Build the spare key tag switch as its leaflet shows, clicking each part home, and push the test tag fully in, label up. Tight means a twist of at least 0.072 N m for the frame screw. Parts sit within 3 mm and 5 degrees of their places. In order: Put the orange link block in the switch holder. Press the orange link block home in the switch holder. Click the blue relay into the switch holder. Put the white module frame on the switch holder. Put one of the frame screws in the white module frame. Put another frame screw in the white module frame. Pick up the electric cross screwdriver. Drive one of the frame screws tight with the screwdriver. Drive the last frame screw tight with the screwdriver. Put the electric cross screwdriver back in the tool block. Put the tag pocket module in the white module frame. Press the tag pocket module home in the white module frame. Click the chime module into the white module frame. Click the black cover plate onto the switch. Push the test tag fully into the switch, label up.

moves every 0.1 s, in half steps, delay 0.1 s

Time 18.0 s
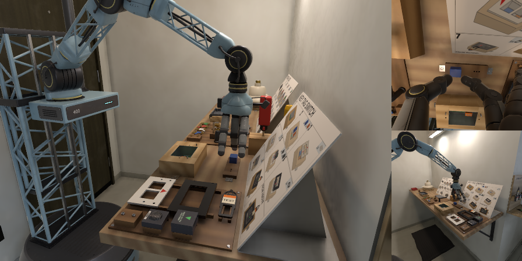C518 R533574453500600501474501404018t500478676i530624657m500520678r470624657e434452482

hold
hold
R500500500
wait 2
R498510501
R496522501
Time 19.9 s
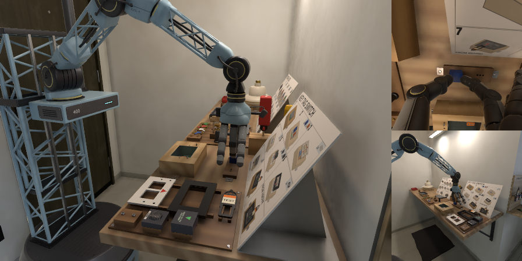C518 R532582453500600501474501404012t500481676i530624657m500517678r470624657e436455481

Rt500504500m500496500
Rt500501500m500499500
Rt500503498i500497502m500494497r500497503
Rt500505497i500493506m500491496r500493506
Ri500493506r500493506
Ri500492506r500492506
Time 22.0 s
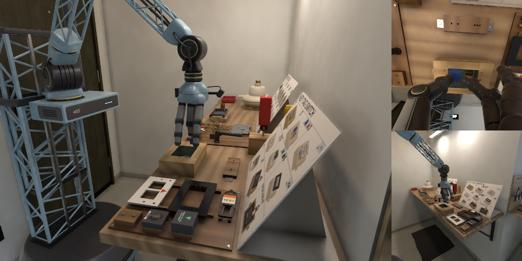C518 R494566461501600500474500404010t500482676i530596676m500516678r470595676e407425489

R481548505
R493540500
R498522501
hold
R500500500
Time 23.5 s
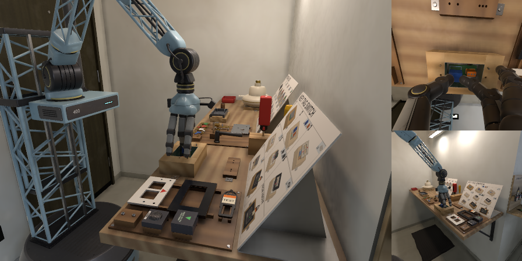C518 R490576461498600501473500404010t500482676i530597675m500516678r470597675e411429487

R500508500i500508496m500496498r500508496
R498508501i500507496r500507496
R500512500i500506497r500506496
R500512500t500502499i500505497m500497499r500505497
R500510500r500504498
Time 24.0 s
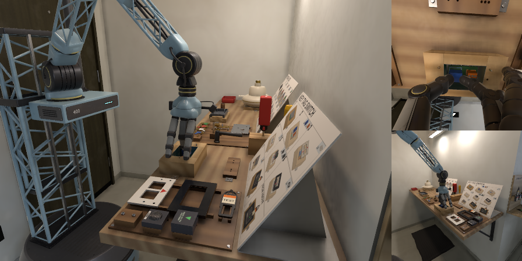C518 R490579461497600501473500404011t500482676i530608670m500516678r470607670e413430486

R498510501i500503498r500503498
R500510500r500502499
R500512500r500502499
R500514500i500501499
R497518500i500501499
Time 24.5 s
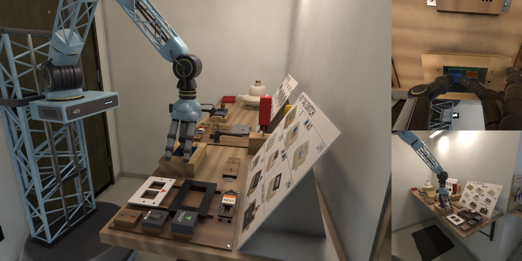C518 R491581461497600501473500404011t500482675i530611667m500516678r470612667e414431486

R497520500
R497522500
R497524500
R502502499500500500500
hold
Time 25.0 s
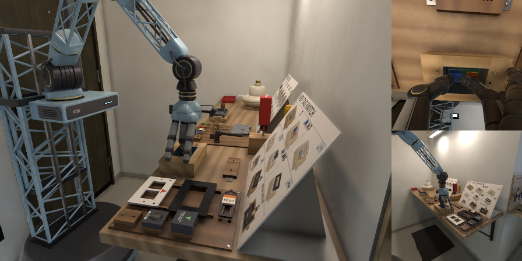C518 R490581461497600500473500404011t500482675i530613666m500517678r470613667e414431486

Rr500500499
hold
hold
hold
R500492500
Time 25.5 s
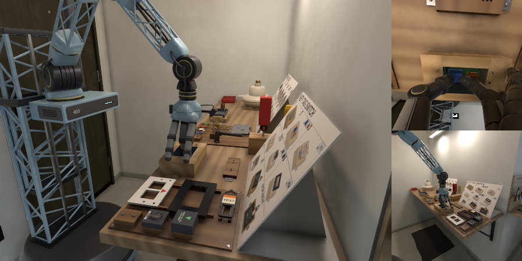C518 R491581461497600500473500404011t500482675i530613666m500516678r470612666e414431486

R500484500
R500484500
hold
Rt500498501i500508495m500502501r500508495
Rt500502501i500512491m500499501r500512491
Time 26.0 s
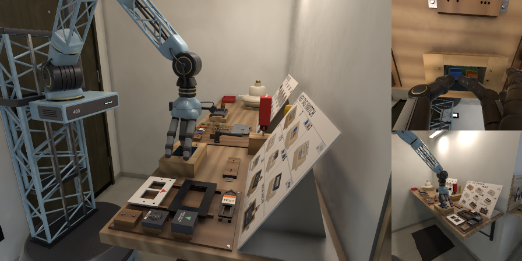C518 R491579461497600500473500404007t500483675i530613666m500513677r470613666e413430487

Rt500503501m500497501
Rt500504500
Rt500505500i500502498m500495500
R500496500t500505500m500495500
R499480498500498500500t500505500
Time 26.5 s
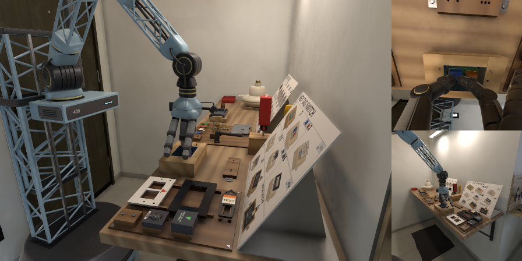C518 R491579461497600501473500404000t500487676i530624658m500510678r470624657e413430487

R497468492500494500500t500503499i500499501m500496498r500498502
R490466477500482500500t500503499i500495504m500495498r500495505
R485474461500470500500i500494505
R479488446502458499500t500493500i500497502m500506500r500497502
R475502438502450499500t500481501i500503498m500522501r500502498
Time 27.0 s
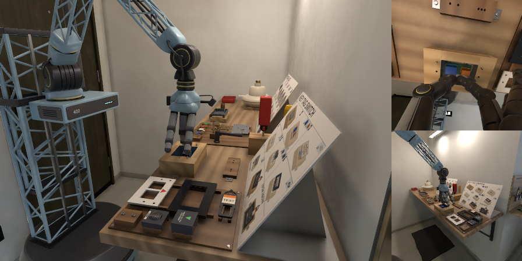C518 R488572455498600500490500401000t500489676i530620661m500509678r470621661e407427484

R475508434500448500500t500475500i500505496m500532500r500505496
R475506434500448500500t500473500m500527500r500508493e470516447
R475504434502448499500t500481499i500502498r500505496
R472506431502448499500r500502498
R475508434500448500500
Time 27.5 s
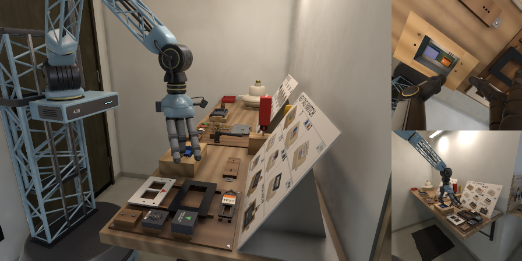C518 R482573437498600500538501407057t500459676i530624657m500540678r470624657e399432470

R476506435499448498500
R475506434500448497500
R472506433502450499500e462526451
R475506434500450500500e462528451
R476506435500448500500
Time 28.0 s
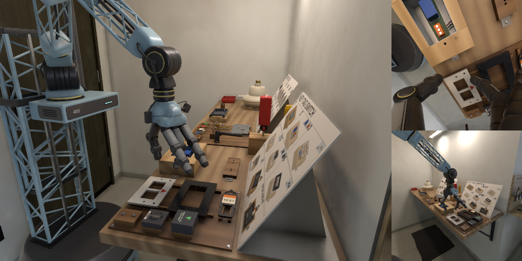C518 R475575420499600500577501436061t500456676i530625657m500541678r470625657e390438458

R474506437500450500500
R478508441499454498500
R483510455499466498500
R488512471500478500500
R495508486500490500500
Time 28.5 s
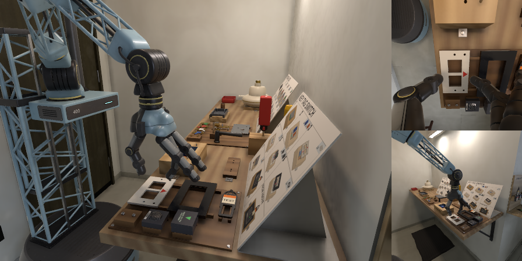C518 R469577405500600500596500471061t500456676i530625657m500541678r470625657e383445449

hold
hold
hold
hold
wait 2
R501510502
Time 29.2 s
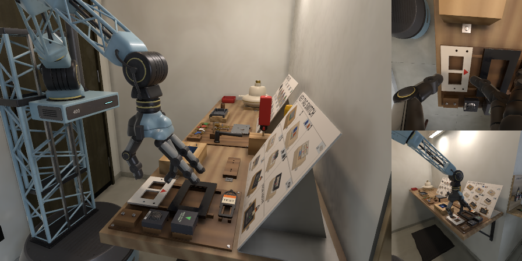C518 R469578404500600500596500474061t500456676i530625657m500541678r470625657e383445448

R501522502
R502530503500498500500
R502528503
R501522502
R500516500
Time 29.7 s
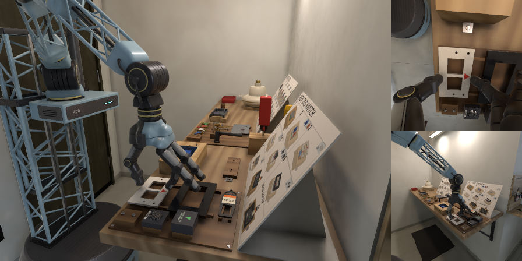C518 R470584405500600500597500474061t500456676i530625657m500541678r470625657e385448447

hold
hold
Rt500502500m500498500
Rt500505500m500495500
hold
Rt500505500m500494500
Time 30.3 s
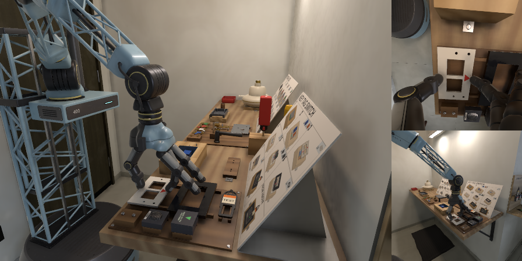C518 R470585405500600500597500474057t500458676i530625657m500539678r470625657e386448446

Rt500499500m500494500
Rt500503499i500499501m500495499r500499501
Rt500506499i500494505m500490498r500495505
Rt500510498i500493506m500487496r500493506
Ri500493506m500487497r500493506
Ri500492506r500490508
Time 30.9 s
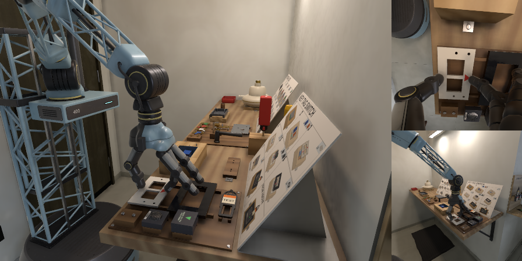C518 R469585405500600500597500474056t500458676i530619662m500538678r470617664e385448446

Ri500492506r500493505
Ri500492506r500494504
Ri500492505
R500498500i500492505r500496502
R500482500i500492505r500495503e491494502
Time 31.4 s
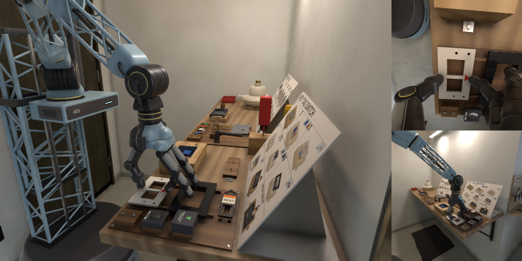C518 R469585405500600500597500474056t500458676i530607670m500538678r470608670e385448446

R501462504i500492504r500495503e487484510
R507446522r500494503e491470522
R518442544e499464531
R529458571i500496502e511464537
R536476593i500496502r500496502e522468539
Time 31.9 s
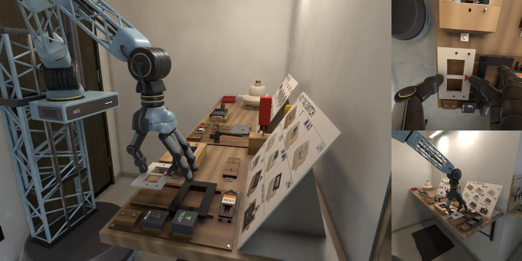C518 R473574413500600500597500474056t500458676i530598675m500538678r470600674e384441453

R542486604e529472541
R542488604e530474540
R541488602e530476540
R541488602e529478538
R539490601e529484538
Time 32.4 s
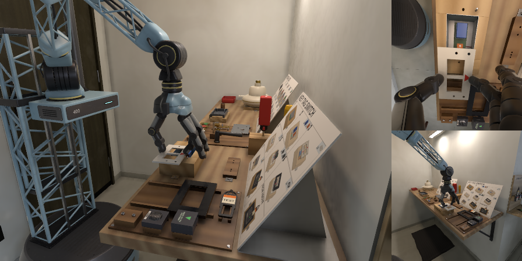C518 R484570441500600500597500474056t500458676i530595676m500538678r470597676e392434464

R536496596e530488533
R528510569
R516520541
R507518515
hold
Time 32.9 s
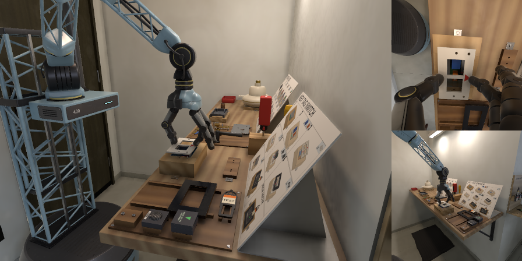C518 R489573457500600500597500474056t500458676i530595676m500538678r470597676e398433469

hold
hold
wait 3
R500502500
R500504500
R500506500
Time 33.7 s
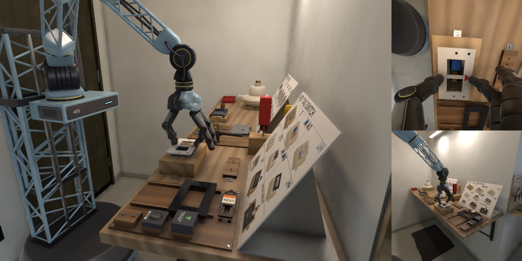C518 R490573457500600500597500474056t500458676i530595676m500538678r470597676e399433469

R500508500
R498510501
R498512501
R500510500
R501510502
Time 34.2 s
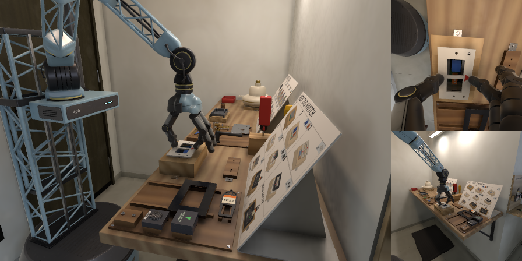C518 R489576457500600500597500474056t500458676i530595676m500538678r470597676e400434468

R501508502
hold
hold
Rt500506500i500501499m500490499
Rt500492504i500509495m500505503r500508496
Rt500470505i500517491m500523504r500516491
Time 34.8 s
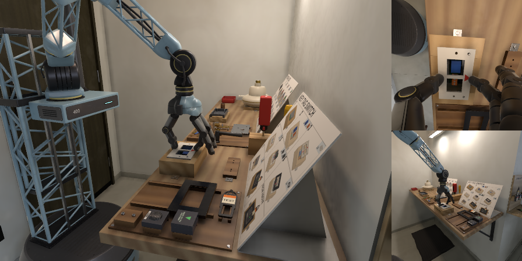C518 R490577457500600500597500474056t500458676i530595676m500538678r470597676e400435468

Rt500456501i500522487m500546501r500521486
Rt500456497i500519487m500548497r500516489
Rt500471495i500513490r500511491
Ri500508493r500508493
Rt500496499
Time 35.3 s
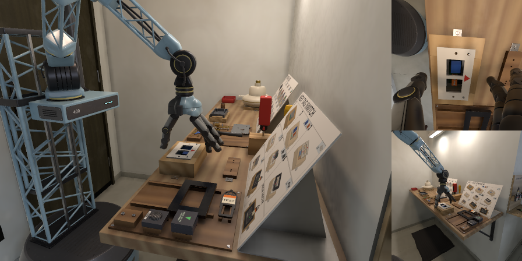C518 R490577457500600500597500474149t500414678i530620661m500586679r470620661e401435468

Rt500497499r500503497
R498492494500504500500t500502499m500497500r500505495
R492480483500510500500t500505499m500493500
R485480461500522500500t500509499m500490500
R477492430500538500500t500510499m500490499
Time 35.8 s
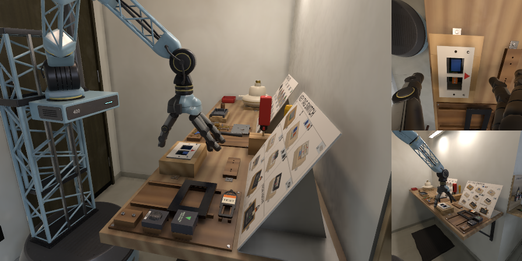C518 R489574455500600500595500469148t500413677i530624657m500584679r470619662e399433468

R470504407500548500500t500510499m500490499e480508480
R463508400500554500500t500508500m500490500
R463510400500556500500t500507500m500490500
R466510400500556500500t500506500m500489500
R465510398499554498500t500507500m500488500
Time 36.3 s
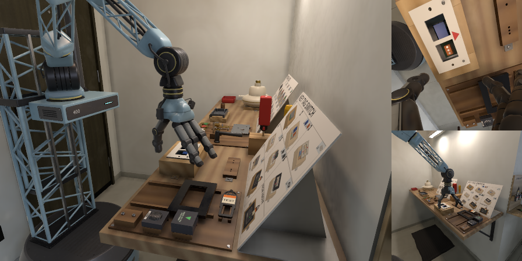C518 R481575432500600500574500433122t500425676i530624657m500570678r470619662e395435464

R464508397499554498500t500507499m500488500e491518474
R463508400500556500500t500508499m500489500e493522470
R463510400498556501500t500508500m500489500e497524472
R465510398497556500500t500508500m500489497
R463510400497554500500t500509500m500488492
